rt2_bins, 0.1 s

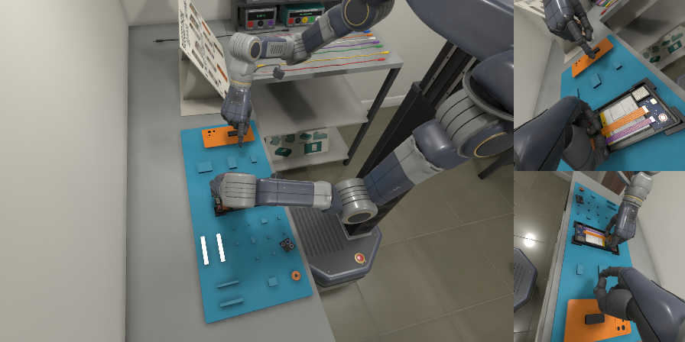R 415 -157 874, -10 -16 -98, 48 86 -19, 0, tips 33 78 94, 29 110 121, 5 40 64, -10 37 59, -22 38 55. L 491 61 813, 1 7 -100, -11 99 7, 2, tips 17 -34 106, 18 -58 108, 6 -44 68, -10 -41 61, -22 -40 55. Base. Camera 553 447 1518, -18 -55 -82, -97 24 5

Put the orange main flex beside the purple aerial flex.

0 128 128 128 128 128 128 255 128 128 128 128 128 128 128 128 128 128 128 128 128 128 128 128 128 128 128 128 128 241 128 128 128 128 128 128 128 128 129 128 128 129 128 128 128 128 128 128
